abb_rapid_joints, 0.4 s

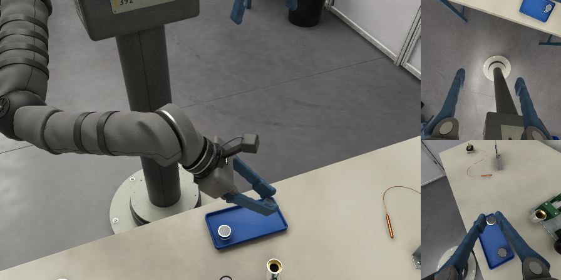R joints 62 21 -55 79 -128 75 -41, 684 16 104, 32 63 -71, 90 -45 0, 22. L joints 103 45 -68 122 -121 144 -154, 374 181 311, 0 0 -100, 0 -100 0, 124. Camera 1003 -263 698, -62 31 -72, 45 89 0
T_ROB_R: MoveAbsJ [61.7,21.4,-55.0,79.3,-128.0,74.7,-40.8], vmax, fine, tool0;
T_ROB_R: g_MoveTo 22.1;
T_ROB_L: MoveAbsJ [103.0,45.5,-68.0,121.7,-121.1,143.6,-153.9], vmax, fine, tool0;
T_ROB_L: g_MoveTo 124.0;

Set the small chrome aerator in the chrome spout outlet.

T_ROB_R: MoveAbsJ [69.3,19.2,-52.2,59.2,-120.6,78.5,-57.9], vmax, fine, tool0;
T_ROB_R: g_MoveTo 13.9;
